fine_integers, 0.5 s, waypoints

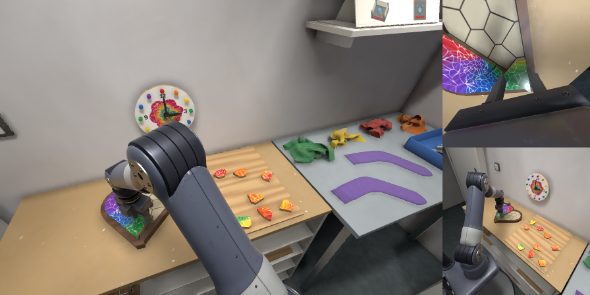R 493 261 65, 0 -1 -100, -66 -75 1, 48. Base. Camera 22 126 709, 73 -26 -63, -34 -94 0
49251,26104,6500,29358,-11015,11,4837,0,0,0

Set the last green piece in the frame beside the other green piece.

49241,25881,6477,29357,-11020,9,3879,-1,-8,0
